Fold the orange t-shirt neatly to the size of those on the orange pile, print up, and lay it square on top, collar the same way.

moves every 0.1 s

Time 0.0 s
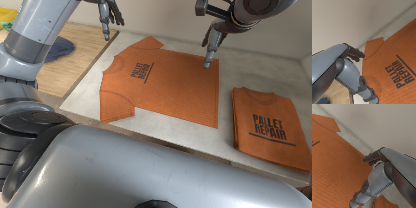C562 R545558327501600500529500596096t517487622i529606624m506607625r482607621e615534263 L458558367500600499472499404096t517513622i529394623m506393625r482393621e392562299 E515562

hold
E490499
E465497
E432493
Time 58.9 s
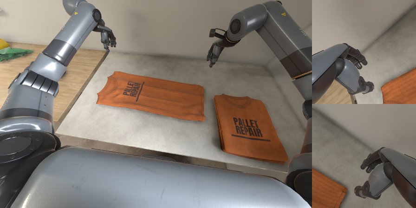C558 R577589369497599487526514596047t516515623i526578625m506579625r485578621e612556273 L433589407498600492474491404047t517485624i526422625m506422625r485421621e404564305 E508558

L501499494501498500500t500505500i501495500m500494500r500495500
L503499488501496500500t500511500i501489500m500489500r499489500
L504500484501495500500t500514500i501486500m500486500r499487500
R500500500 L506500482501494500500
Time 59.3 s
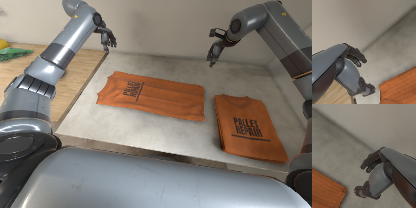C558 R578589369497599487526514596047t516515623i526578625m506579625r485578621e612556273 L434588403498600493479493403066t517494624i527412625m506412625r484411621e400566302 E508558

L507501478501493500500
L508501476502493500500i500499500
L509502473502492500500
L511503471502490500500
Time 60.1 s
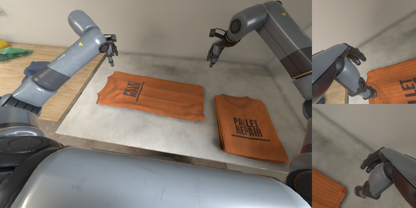C558 R578589369497599487526514596047t516515623i526578625m506579625r485578621e612556273 L442590381499600500503500400076t517500624i528407625m506407625r483407621e390572288 E508558

L515505468500487499500
L516505469500486500500e500504497
L517506470499485500500
L517507471499486500500
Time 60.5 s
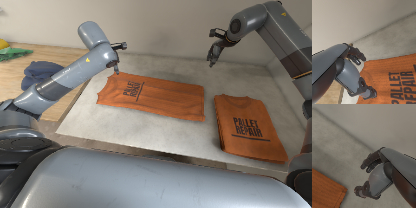C558 R578589369497599487526514596047t516515623i526578625m506579625r485578621e612556274 L449592366500600501527501404076t517500624i528407625m506407625r483407621e389575286 E508558

L517507472499487500500
L517507474499487500500
L515507477499488500500
L514507479499489500500
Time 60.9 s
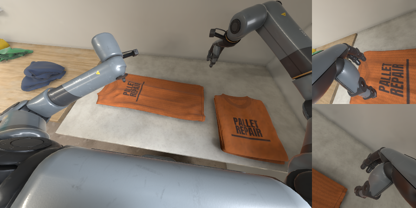C558 R578589369497599487526514596047t516515623i526578625m506579625r485578621e612556274 L455595355500600501543501410076t517500624i528407625m506407625r483407621e393579288 E508558

L514506481499491500500e508502508
L513505484499492500500e500485511
L511505487499493500500e495474512
L507504489500494500500e495475510
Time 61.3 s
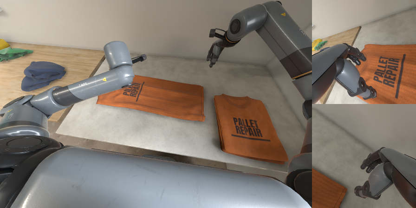C558 R578589369497599487526514596047t516515623i526578625m506579625r485578621e612556273 L461598347500600500556500417076t517500624i528407625m506407625r483407621e394575292 E508558

Le497485505
hold
hold
L500500500
